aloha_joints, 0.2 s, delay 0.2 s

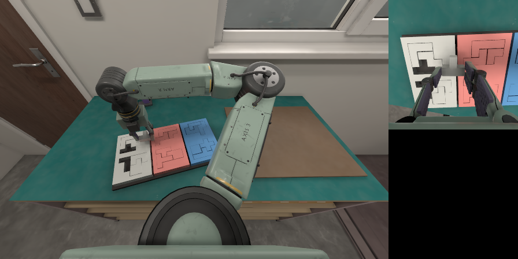R joints 34 108 -77 127 -74 88 82, 555 207 91, 10 2 -99, 23 -97 0, 50. Torso joints 591. Base. Head 0 50. Camera 233 0 516, 64 0 -77, 0 -100 0
[0.589, 1.886, -1.350, 2.213, -1.294, 1.539, 1.425, 0.41, 0.591, 0.000, 0.000, 0.000, 0.001, 0.875]

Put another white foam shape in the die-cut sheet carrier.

[0.361, 1.887, -1.414, 2.172, -1.341, 1.514, 1.563, 0.41, 0.592, 0.000, 0.000, 0.000, 0.003, 0.873]
